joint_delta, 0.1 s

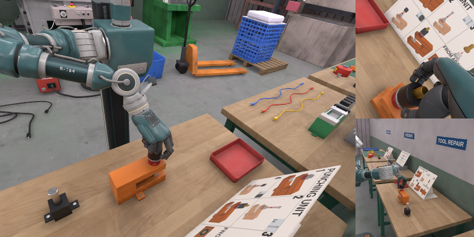R joints 116 51 -117 123 70 -53 55, 497 -87 152, 0 -2 -100, 90 43 -1, 49, tips 15 15 124, 24 79 126, 6 79 125, -10 40 66, -21 39 59. Torso joints 645. Base. Camera 832 -311 593, -60 52 -61, 57 81 14

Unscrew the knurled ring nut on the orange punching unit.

R495430518519432325816501t500500500i500500500m500500500r500500500l500500499 B500500500
